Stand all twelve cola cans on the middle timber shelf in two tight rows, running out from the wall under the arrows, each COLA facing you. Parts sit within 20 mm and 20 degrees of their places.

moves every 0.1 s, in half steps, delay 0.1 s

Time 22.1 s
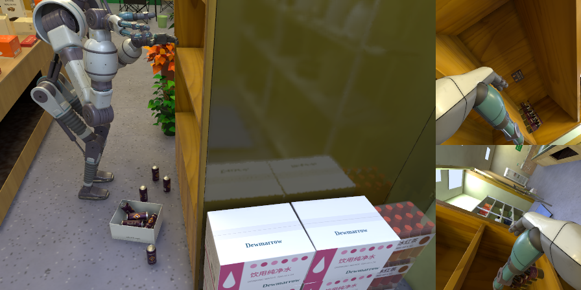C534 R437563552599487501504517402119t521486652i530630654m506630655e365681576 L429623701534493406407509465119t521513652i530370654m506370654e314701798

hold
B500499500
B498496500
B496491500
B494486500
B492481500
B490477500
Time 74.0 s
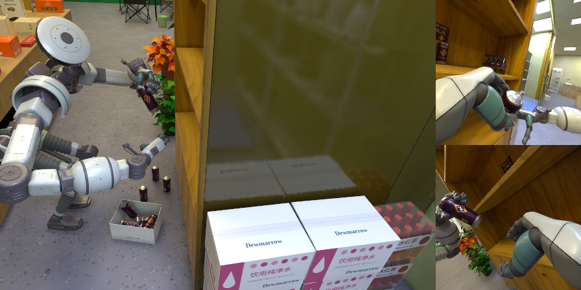C534 R431713567471539588586471541073t521511653i529605655m505604654e328686453 L418659608503553415417548527050t521477653i531407655m506407654e372709756

R490610516480526505500 L534394557506476517500e524406513
R489610519479526503500 L536388549505476515500e529402502
R490608520478528501500 L538388539504474514500e535400490
R491610524480530500500 L544388532504472514500e538398482
R492606526481530498500 L553392528504470514500e538398473
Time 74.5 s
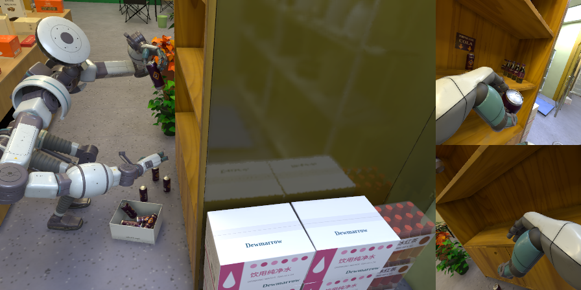C534 R429742571489552585595480524073t521511653i529605655m505604654e325688452 L427632623512558419406534510050t522477653i531407655m506407654e378685758

R493604528480532494500 L560396525505468511500e536396468
R494602529480532490500 L568408523504466509500
R494604529479532488500 L579422522504462509500
R493606528480532485500 L588440523502460510500
R492604526483532482500 L594458522502458508500
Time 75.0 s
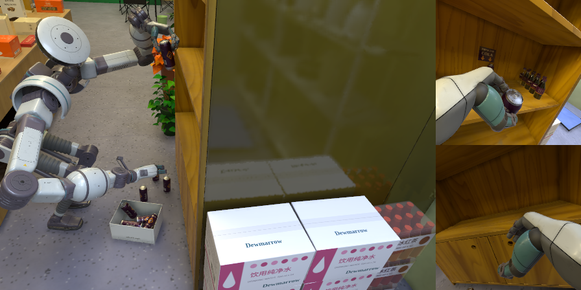C534 R429772579518565573597476498073t521511653i529605655m505605654e329704457 L446606630529563428404522481050t522477653i531407655m506407654e389657747

R490604525483530482500e493610541 L598476525501456506500e521450464
R487604524483530482500e492610548 L597490527500456504500e518460467
R482606522482530484500e488610554 L594502531497456504500e516472468
R474608521481530487500e480612560 L593512533496456502500e517482470
R469608519476528491500e479606563 L590518535495456503500e519488469
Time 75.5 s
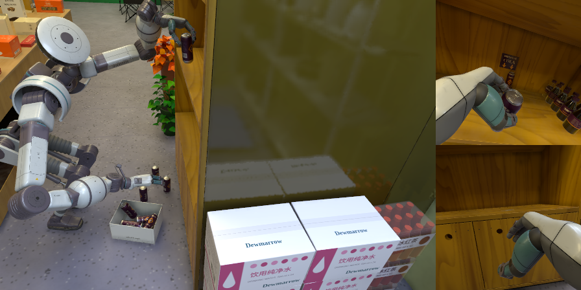C534 R428796583543570557590461480073t521511653i529605655m505605654e327726466 L468602637547565440415516450050t522477653i531407655m506407654e392648740

R466608518473526495500e478598566 L589522538494456501500e519494469
R461606516473526499500e479590568 L585528540491456500500e519500469
R457602516473526504500e478582570 L586532541490456498500e520504468
R453598518470524507500e478576570 L583536540488456499500e521508466
R453594518468522511500e479572572 L585538540488458499500e522508463
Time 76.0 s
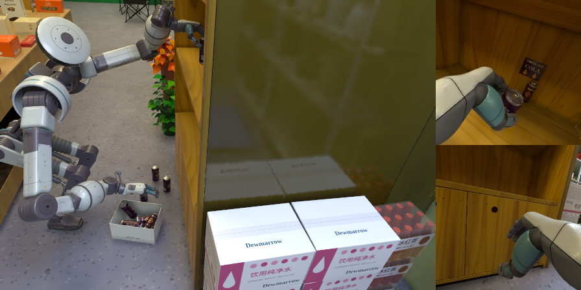C534 R419823586556577530582452469073t521511653i529605655m505605654e321750483 L491606648566562456439510422050t522477653i531407655m506407654e397647732

R452592516468520513500e481568573 L586538537490462498500e521510461
R458588513471520514500e483562572 L588536536490466498500e522510458
R463586511475518512500e487554570 L586530532492472497500e520506458
R471580509476514511500 L587524530494478496500e520504458
R482570504482510509500 L579516522496486497500e518500458
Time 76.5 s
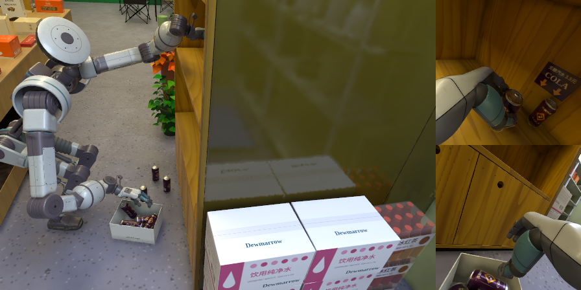C534 R408847588551586500581452466073t521511653i529605655m505605654e317766501 L513614658577558473466501406050t522477653i531407655m506407654e402648723

R492560502487506506500 L568510517499492498500e511498468
R498546501493504503500 L552504511e507496477
R502532499 L537502509
R504518500 L523502502
L512504501
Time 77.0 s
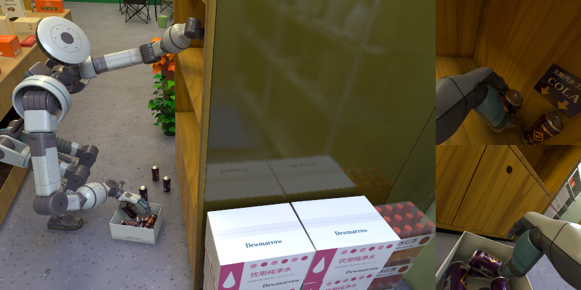C534 R406862588547587488581452467073t521511653i529605655m505605654e316773511 L529616663579557477473500404050t522477653i531407655m506407654e405647714

hold
hold
L497498499499500498500
hold
hold
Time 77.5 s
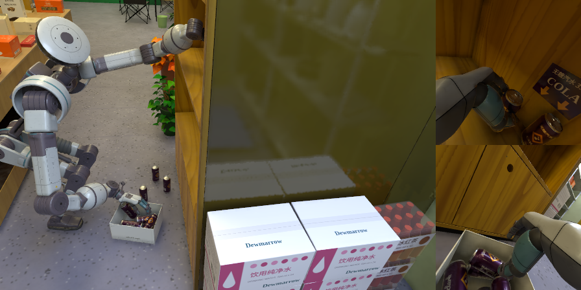C534 R406862588547588488581452467073t521511653i529605655m505605654e316773511 L530617663580556477473500404050t522477653i531407655m506407654e405647714

R502508499501500502500t500499500i501501500m500501500 L510500498500498500500
R505520497501498502500 L522504494
R509534496504498503500 L541508488500496500500
R513546494504498505500 L552510484
R514554493504498505500 L559510483500498500500
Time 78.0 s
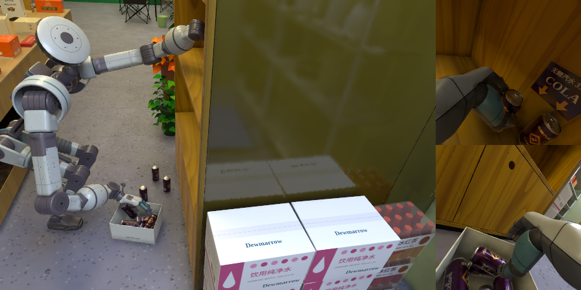C534 R408867588545589490582454467074t521511653i530605655m505605654e317773513 L536618661580556479474500403050t522477653i531407655m506407654e408647706

R515556495504498503500e516510519 L556508487e511484444
R514552496e517510521 L548506489e507484450
R514546496e515510522 L538506491e507488459
R512538497 L523506493
R512532497 L514506496
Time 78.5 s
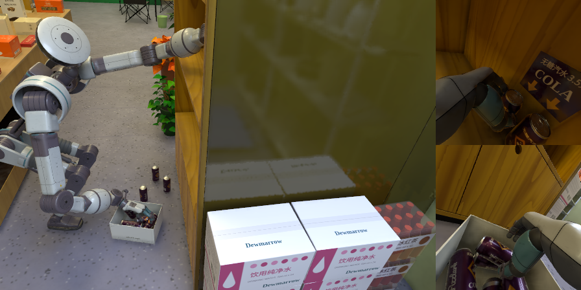C534 R411880587544589492583456467074t521511653i530605655m505605654e320776519 L549621658580557479475500403050t522477653i531407655m506407654e410644695

R512526497 L505506497
R510520498 L502504499
R507514497
R505510497
Rt501500500
